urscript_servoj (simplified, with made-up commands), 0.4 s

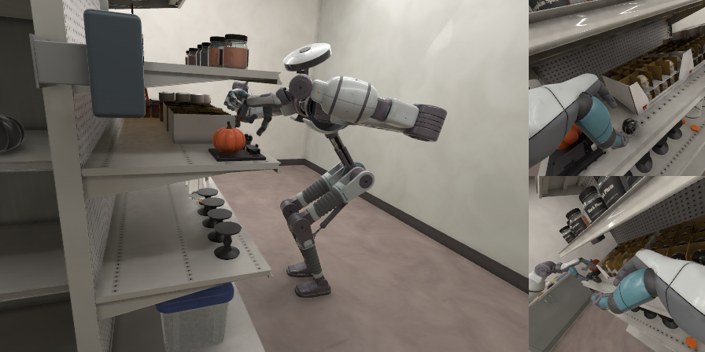R joints 96 55 -49 141 89 -41 73, 466 47 1083, -42 79 -44, 87 50 7, 60, tips 62 30 150, 30 90 154, 6 130 154. L joints 127 115 -76 134 105 -45 12, 500 437 1039, 25 -31 -92, -94 16 -30, 42, tips 21 -15 153, 22 -101 155, 9 -54 92. Torso joints 298. Camera 682 1632 1217, -20 -94 -29, -98 19 7
right: servoj([1.6781, 0.9643, -0.8550, 2.4693, 1.5600, -0.7117, 1.2779])
right: rq_move(127)
right: set_thumb([0.062, 0.030, 0.150])
right: set_index([0.030, 0.090, 0.154])
right: set_middle([0.006, 0.130, 0.154])
left: servoj([2.2095, 2.0084, -1.3240, 2.3447, 1.8319, -0.7836, 0.2133])
left: rq_move(164)
left: set_thumb([0.021, -0.015, 0.153])
left: set_index([0.022, -0.101, 0.155])
left: set_middle([0.009, -0.054, 0.092])
set_torso([0.298])

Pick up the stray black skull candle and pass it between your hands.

right: rq_move(128)
right: set_thumb([0.061, 0.030, 0.149])
right: set_index([0.030, 0.089, 0.154])
right: set_middle([0.006, 0.130, 0.155])
left: servoj([2.1877, 1.9611, -1.2480, 2.3715, 1.7378, -0.8682, 0.0579])
left: set_thumb([0.021, -0.014, 0.153])
left: set_index([0.021, -0.100, 0.155])
left: set_middle([0.009, -0.055, 0.092])
